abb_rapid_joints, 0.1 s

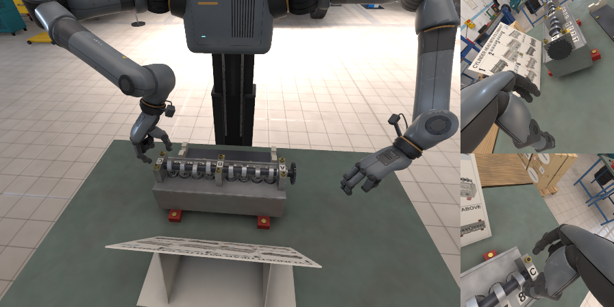R joints 68 70 -83 117 -117 85 -51, 435 -185 230, -11 23 -97, 45 -86 -26, 32, tips 17 13 123, 27 80 125, 6 44 75, -13 40 67. L joints 65 90 -116 85 -9 42 63, 468 409 182, -1 0 -100, -40 91 0, 72, tips 17 -2 124, 28 -91 125, 6 -91 125, -13 -40 66. Torso joints 834. Base. Camera 912 87 704, -72 -8 -69, -9 100 -2
T_ROB_R: MoveAbsJ [68.0,69.6,-82.9,117.0,-117.1,84.5,-50.8], vmax, fine, tool0;
T_ROB_R: g_MoveTo 32.5;
T_ROB_R: Set_thumb [16.7,12.8,123.4];
T_ROB_R: Set_index [26.5,79.7,124.9];
T_ROB_R: Set_middle [5.6,43.8,74.8];
T_ROB_R: Set_ring [-13.1,40.3,66.7];
T_ROB_L: MoveAbsJ [64.8,90.3,-115.6,85.3,-9.5,41.7,62.5], vmax, fine, tool0;
T_ROB_L: g_MoveTo 72.5;
T_ROB_L: Set_thumb [16.6,-2.3,123.7];
T_ROB_L: Set_index [27.6,-91.4,124.7];
T_ROB_L: Set_middle [5.6,-91.1,124.6];
T_ROB_L: Set_ring [-13.1,-40.2,66.3];
Set_torso [834.4];
Set_base [0.0,0.0,0.0];

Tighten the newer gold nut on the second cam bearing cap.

T_ROB_R: MoveAbsJ [69.3,68.2,-83.9,118.7,-119.8,77.8,-68.3], vmax, fine, tool0;
T_ROB_R: g_MoveTo 32.8;
T_ROB_R: Set_thumb [16.8,12.4,123.4];
T_ROB_R: Set_index [26.3,79.9,124.9];
T_ROB_R: Set_middle [5.6,43.8,74.9];
T_ROB_R: Set_ring [-13.1,40.3,66.9];
T_ROB_L: MoveAbsJ [64.7,90.0,-115.6,85.1,-9.2,41.5,62.3], vmax, fine, tool0;
T_ROB_L: g_MoveTo 71.9;
T_ROB_L: Set_thumb [16.9,-3.0,123.7];
T_ROB_L: Set_index [27.6,-91.1,124.6];
T_ROB_L: Set_middle [5.6,-90.4,124.6];
T_ROB_L: Set_ring [-13.2,-40.2,65.9];
Set_torso [836.0];
